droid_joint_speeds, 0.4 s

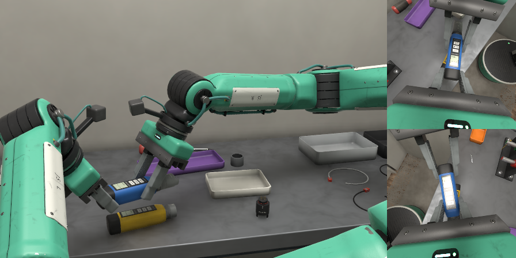R joints 74 20 -76 94 -112 69 -6, 640 56 91, 27 43 -86, 95 -27 17, 34. L joints 59 32 -47 85 -92 88 -67, 661 133 97, -2 -57 -82, -95 27 -17, 36. Torso joints 578. Camera 136 578 469, 55 -76 -34, -81 -58 -1

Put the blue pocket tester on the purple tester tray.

[0.00, 0.02, 0.00, 0.02, 0.00, 0.00, 0.00, 1.00, 0.01, 0.01, 0.00, 0.00, 0.01, 0.01, 0.00, 0.41, 0.000]
